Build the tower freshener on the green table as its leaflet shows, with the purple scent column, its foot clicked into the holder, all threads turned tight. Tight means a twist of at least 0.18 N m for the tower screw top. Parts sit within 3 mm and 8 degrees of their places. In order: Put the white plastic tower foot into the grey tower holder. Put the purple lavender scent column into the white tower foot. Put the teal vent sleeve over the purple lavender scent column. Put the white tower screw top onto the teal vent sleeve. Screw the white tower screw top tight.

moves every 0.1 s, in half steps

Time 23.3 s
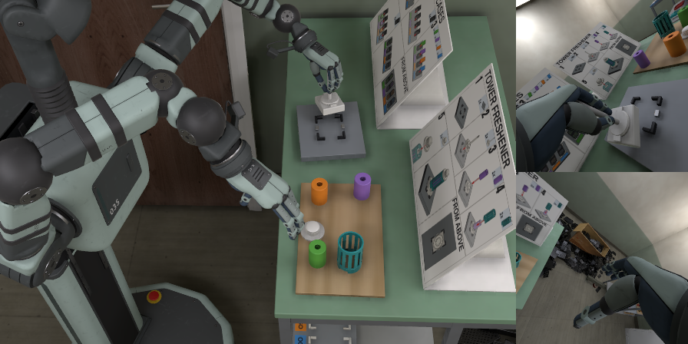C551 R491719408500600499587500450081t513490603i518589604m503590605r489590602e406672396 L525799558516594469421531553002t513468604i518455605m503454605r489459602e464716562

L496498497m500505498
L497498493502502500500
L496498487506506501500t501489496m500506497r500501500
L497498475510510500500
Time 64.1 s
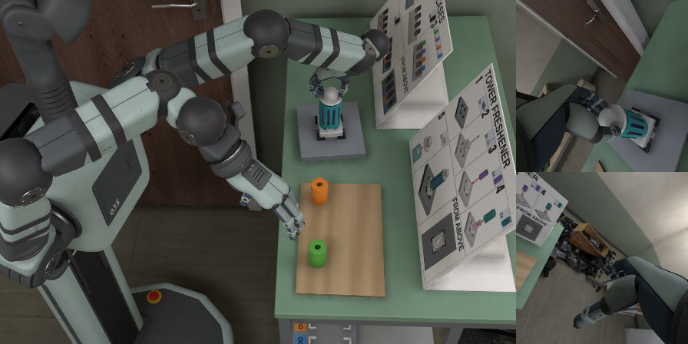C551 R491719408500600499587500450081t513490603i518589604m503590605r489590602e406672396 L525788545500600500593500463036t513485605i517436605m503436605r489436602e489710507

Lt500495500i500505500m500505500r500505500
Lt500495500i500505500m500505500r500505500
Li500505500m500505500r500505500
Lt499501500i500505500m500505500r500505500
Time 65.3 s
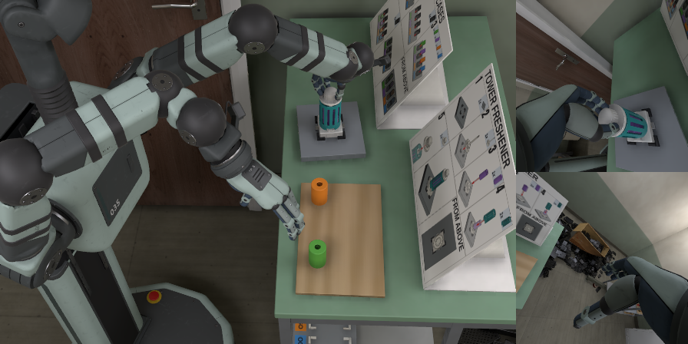C551 R491719407499600499587500450081t513490603i518589604m503590605r489590602e406672396 L525788544500600500550500414026t514481604i518443605m503442605r489448602e483701499

L498498498500598498500
L498496498500600498500
L498498498500600500500t498493499i500503499
L498498498500600500500t498492499i500504499
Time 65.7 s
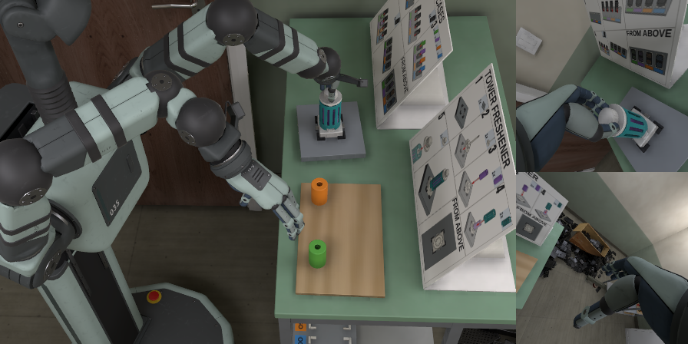C551 R491719407500600499587500450081t513490603i518589604m503590605r489590602e406672396 L525789544499600500477500403026t514481604i518443605m503442605r489448602e475691495

L496498497500600498500
L496498497500598498500m501503500
L496498497500596500500
L496498499500594500500
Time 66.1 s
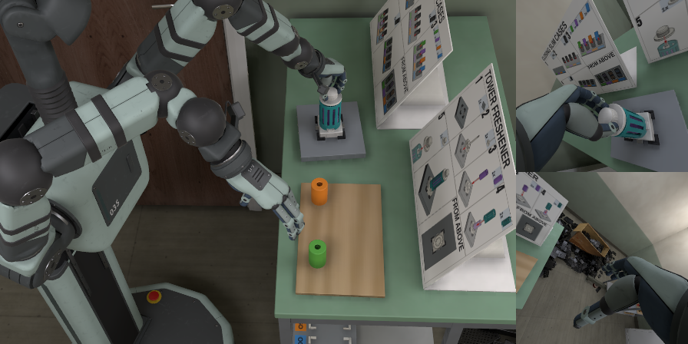C551 R491719408500600499587500450081t513490603i518589604m503590605r489590602e406672396 L525788543499600500418499443026t513480605i518442605m504441606r489448602e469684505

L496498499500594500500
L496498499500594500500t499494499
L496498499500596500500m500504499
L496498497500598500500m500503499
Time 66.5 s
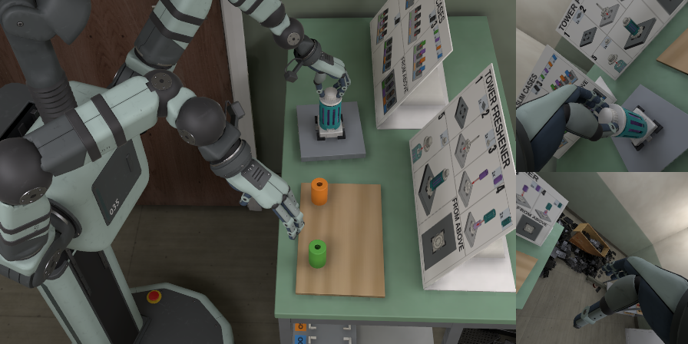C551 R491719408500600499587500450081t513490603i518589604m503590605r489590602e406672396 L525788543499600500401499510026t513480605i518442605m504442606r489448602e464684526

L496498497500602500500
L496498499500604500500
L496498499500602500500t500495499i500502500
L496498499500602500500t500494499
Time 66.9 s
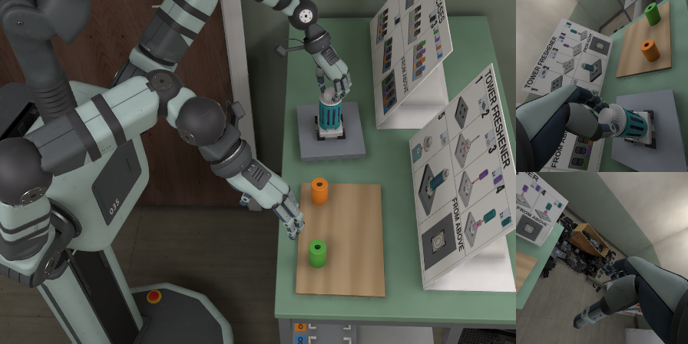C551 R491719408500600499587500450081t513490603i518589604m503590605r489590602e406672396 L525788543499600500436499577026t513481605i518443605m503442605r489448602e467692540

L496498499500602500500t500493498i500503499
L494498499498602500500t500492498
L494498499500602500500i499504499
L496498499500602500500
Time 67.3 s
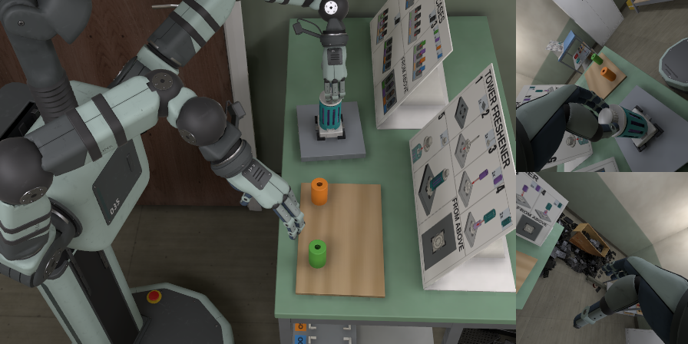C551 R491719408500600499587500450081t513490603i518589604m503590605r489590602e406672395 L524788543500600500509500600026t514481604i518443605m503442605r489448602e473707548

L496498499500598502500t499493499i500503500
L496498501502590500500t499492498
L496498501502580500500
L496498499500566502500t499494499
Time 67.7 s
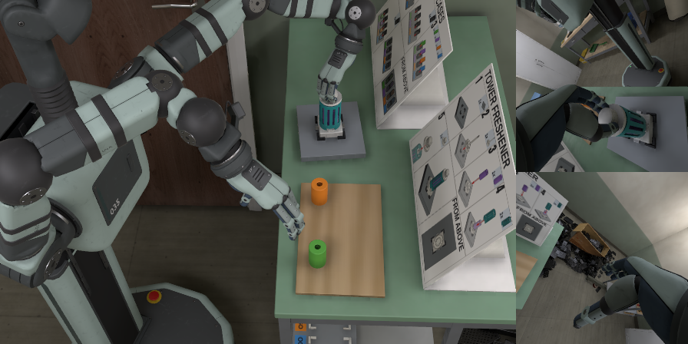C551 R491719407500600499587500450081t513490603i518589604m503590605r489590602e406672395 L525788544500600500567500574026t514480604i518442606m503442605r489448602e479721550

L496498499500552502500t499495499
L496498499500534500500
L496498499502518500500
L496498499502508500500
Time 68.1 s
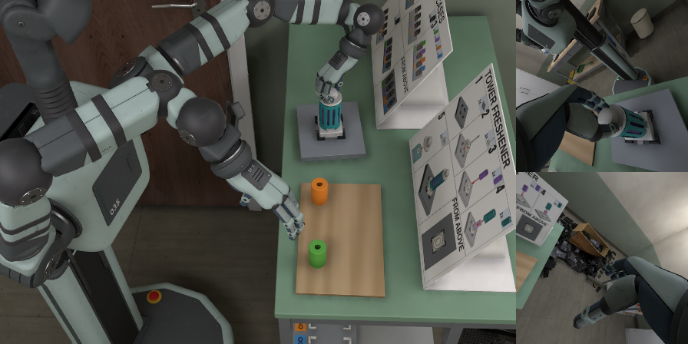C551 R491719408500600499587500450081t513490603i518589604m503590605r489590602e406672395 L525788544500600500582500557026t513481604i518443606m503442605r489448602e482724547

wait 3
L494498497
hold
L494496499
hold
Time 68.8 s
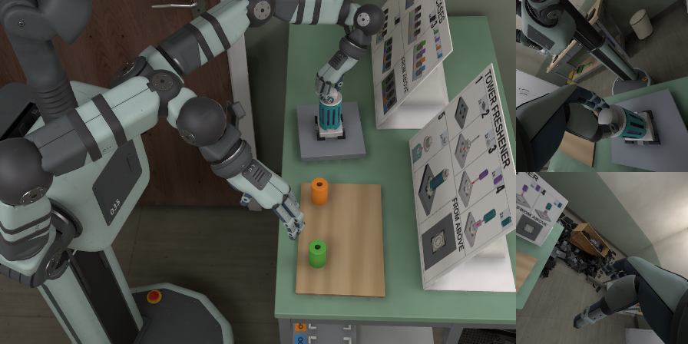C551 R491719408500600499587500450081t513490603i518589604m503590605r489590602e406672396 L524788544499600500582500557026t513481604i518443606m503442605r489448602e482724547

hold
Lt500496499i500502499m500501499
L494496497t500498500i500501500m500501500
L494496497500498500500t500501500i500499500m500499500
L496498497500494500500r500499500
L494498497500480498500i500499500m500498500r500498500
